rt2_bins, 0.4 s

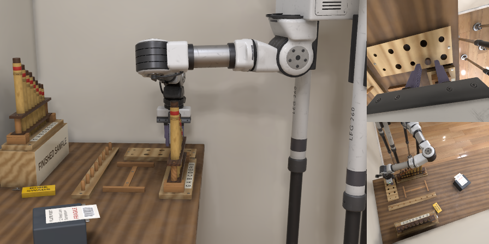R 460 -378 807, 0 -1 -100, -94 33 0, 34. Base. Camera 898 1299 1308, -26 -93 -24, -96 27 -1

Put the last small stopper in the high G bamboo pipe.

0 128 129 110 128 128 128 176 128 128 128
